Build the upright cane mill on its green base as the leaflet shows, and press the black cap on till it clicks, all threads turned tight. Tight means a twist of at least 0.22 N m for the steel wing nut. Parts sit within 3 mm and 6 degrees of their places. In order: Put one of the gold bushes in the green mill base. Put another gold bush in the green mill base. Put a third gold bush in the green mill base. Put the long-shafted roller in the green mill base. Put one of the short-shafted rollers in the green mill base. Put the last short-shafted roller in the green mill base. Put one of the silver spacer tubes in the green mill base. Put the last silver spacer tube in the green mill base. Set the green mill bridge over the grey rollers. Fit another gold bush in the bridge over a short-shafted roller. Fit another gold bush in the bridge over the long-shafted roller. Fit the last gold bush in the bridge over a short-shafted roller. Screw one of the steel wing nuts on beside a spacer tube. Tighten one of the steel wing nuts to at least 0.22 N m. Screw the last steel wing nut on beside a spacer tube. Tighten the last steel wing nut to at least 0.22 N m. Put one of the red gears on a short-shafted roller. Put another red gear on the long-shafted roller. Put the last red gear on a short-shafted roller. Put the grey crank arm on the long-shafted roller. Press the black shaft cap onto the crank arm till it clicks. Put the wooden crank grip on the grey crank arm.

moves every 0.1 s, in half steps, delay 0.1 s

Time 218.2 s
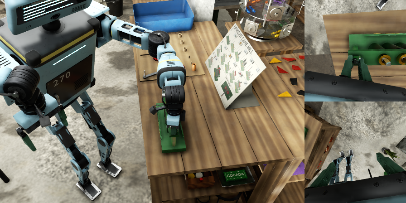C545 R410657374501600500437500422110e332596381 L510721423500600500539500592017e498659499

L500500500500612500500
L500500500502612499500
L500500500502604499500
L500500500500566500500
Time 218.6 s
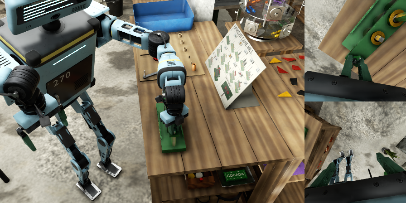C545 R410657374501600500437500422110e332596381 L510721423500600500593500536017e498659499

L500500500500526500500
hold
hold
L499500498500452500527
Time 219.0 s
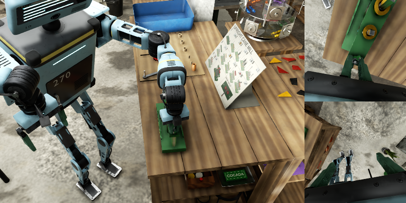C545 R410657374501600500437500422110e332596381 L510721423500600500597500525016e498659499

L499500498500406500500
L500500500500388500500
L501500502500386500500e500494500
L500500500500388500500
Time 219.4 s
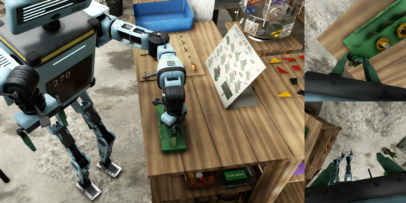C545 R410657374501600500437500422110e332596381 L510721423500600500554499584043e498659499

L502500499500388500500
L500502500498386501500
L500500500498388501500
L500500500500388500500
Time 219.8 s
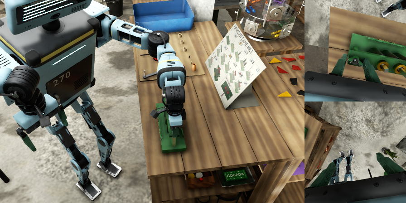C545 R410657374501600500437500422110e333596381 L510721423500600500473500596043e498659499

L500500500500386500500
L500500500500386500500
L500500500500388500500
L500500500500388500500
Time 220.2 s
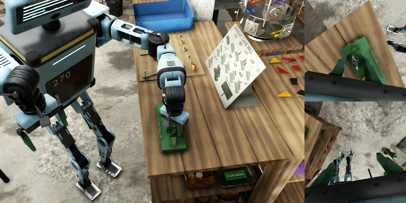C545 R410657374501600500437500422110e332596381 L510721423501600501411500545043e498659499

L500500500500386500500
L500500500500386500500
L498500501500386500500
L498500501500386500500
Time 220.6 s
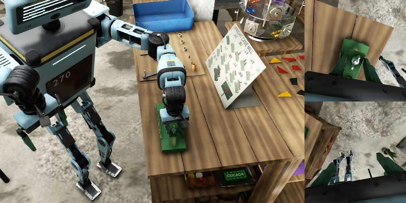C545 R410657374501600500437500422110e332596381 L510721423500600501407501463043e498660498

L500500500500388500500
L502500499500388500500e500496500
L500500500500388500500
L500498500500388500500
